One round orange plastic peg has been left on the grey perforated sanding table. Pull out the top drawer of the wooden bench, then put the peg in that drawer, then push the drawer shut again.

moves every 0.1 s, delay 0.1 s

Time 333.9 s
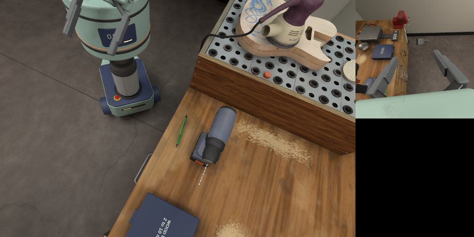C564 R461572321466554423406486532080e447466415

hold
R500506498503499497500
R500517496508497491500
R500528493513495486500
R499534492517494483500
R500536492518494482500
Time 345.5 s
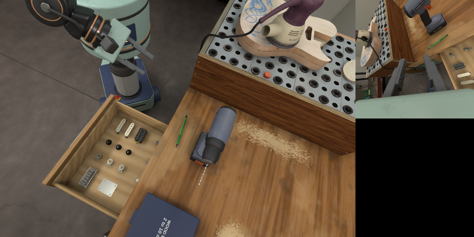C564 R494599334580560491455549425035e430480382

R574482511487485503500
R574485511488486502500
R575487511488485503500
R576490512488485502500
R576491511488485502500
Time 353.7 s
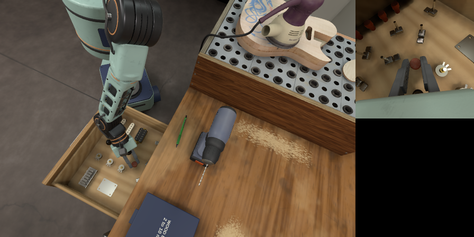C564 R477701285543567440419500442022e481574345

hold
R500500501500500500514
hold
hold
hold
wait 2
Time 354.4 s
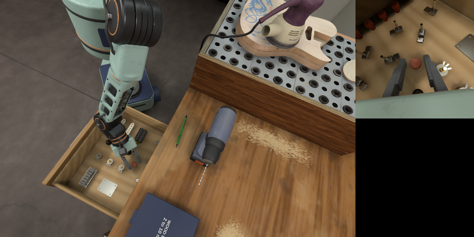C564 R477701285543567440419500442036e481574345

R500493501
R498482503
R492468507
R483455512
R471450516501500499471
R459450521501500498500
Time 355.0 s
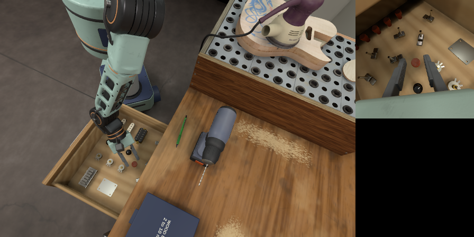C564 R473689288543567440419500442036e481563344

R450455524503500496500e470460492
R444459526506499493500
R441464528508498491500
R439469530509498489500
R437476532510498488500
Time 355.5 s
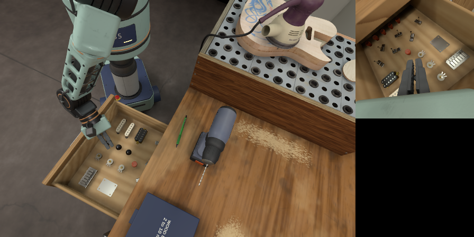C564 R455675296548567444419509442004e471552341

R435482534510498488500
R434490535510498488500
R434496535510498488500
R434503536510498488500
R435509535510498488500
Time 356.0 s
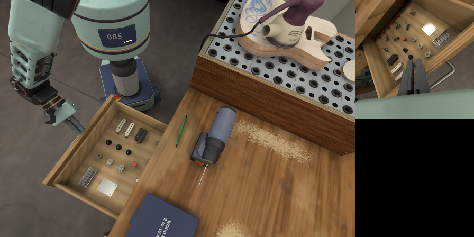C564 R427669309560566455424530443004e444551337

R442521532510497488500
R454537527510498488500
R471552518509498490500
R489561509507499492500e471563507
R505558500505499495500
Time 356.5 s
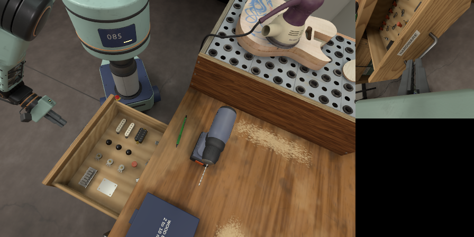C564 R411681318570562464431547445004e425565337

R517546493
R520530491501500499500
R514516493
hold
hold
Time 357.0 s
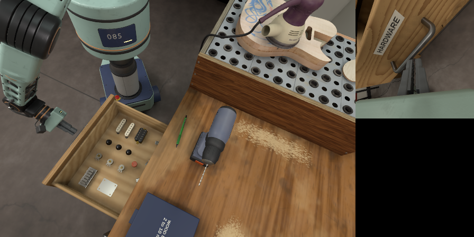C564 R416696316573560467433551446004e423580338

R501500500
hold
hold
R505499498
R510499495
R516499492
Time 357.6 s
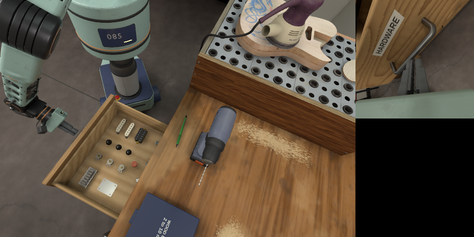C564 R416696316572561467433551447004e424580338

R521499489
R527499486
R537499482
R546500477
R552500474
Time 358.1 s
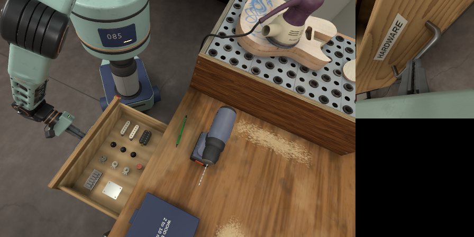C564 R426696312572561467433551446003e429579337

R557500472
R561500470
R562500470
R562500470
R562500470
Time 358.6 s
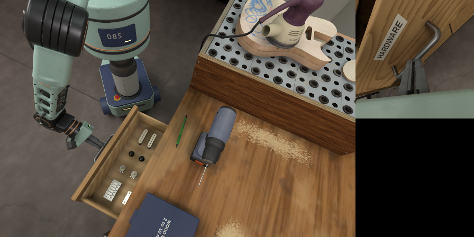C564 R449696301572561467433551446003e445575336

R561500470
R561500470
R559500471
R555499473
R550499476
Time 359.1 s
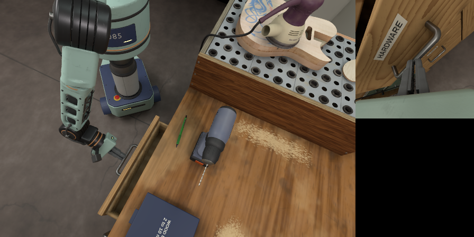C564 R472696290572561467433551446003e457573338

R542499480
R534499484
R524500488
R517500492
R511500494
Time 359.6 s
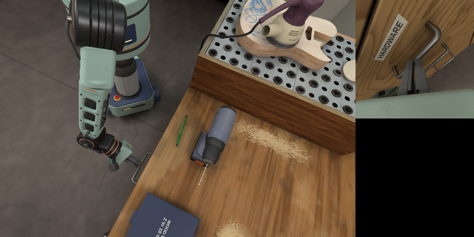C564 R485696284572561467433551446003e463574339

R508500496
hold
hold
hold
R493491503
R483482508500500500540
